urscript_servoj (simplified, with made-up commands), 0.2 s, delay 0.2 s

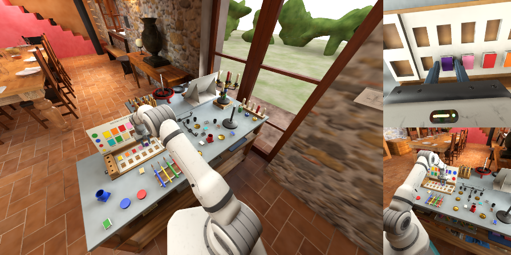R joints -33 59 68 -1 53 4, 631 369 39, 0 -1 -100, -49 87 -1, 33. Torso joints 448. Base. Camera 6 138 745, 72 -11 -68, -15 -99 0
servoj([-0.5774, 1.0238, 1.1904, -0.0110, 0.9303, 0.0703])
rq_move(179)
set_torso([0.448])
set_base([0.000, 0.000, 0.0000])

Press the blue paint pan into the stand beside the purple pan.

servoj([-0.5722, 0.9871, 1.2068, -0.0120, 0.9510, 0.0653])
set_base([0.000, 0.000, -0.0001])
